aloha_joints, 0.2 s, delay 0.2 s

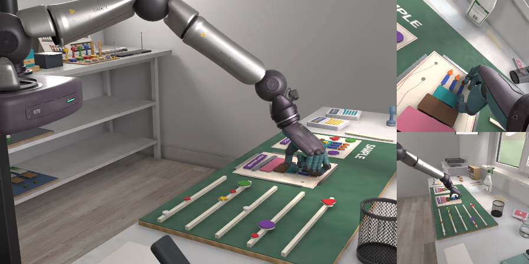R joints -46 77 -35 58 25 28 32, 667 303 764, -13 2 -99, 98 -13 -13, 16, tips 17 24 106, 18 67 105, 6 43 74, -10 40 66, -22 39 59. Torso joints 692. Camera 871 -883 1216, -36 89 -28, 93 37 -1
[-0.809, 1.352, -0.607, 1.021, 0.429, 0.485, 0.555, 0.17, 0.017, 0.024, 0.106, 0.018, 0.067, 0.105, 0.006, 0.043, 0.074, -0.010, 0.040, 0.066, -0.022, 0.039, 0.059, 0.692]

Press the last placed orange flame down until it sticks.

[-0.825, 1.263, -0.591, 1.147, 0.424, 0.447, 0.513, 0.28, 0.016, 0.020, 0.106, 0.015, 0.080, 0.110, 0.006, 0.043, 0.073, -0.010, 0.040, 0.066, -0.021, 0.039, 0.059, 0.692]
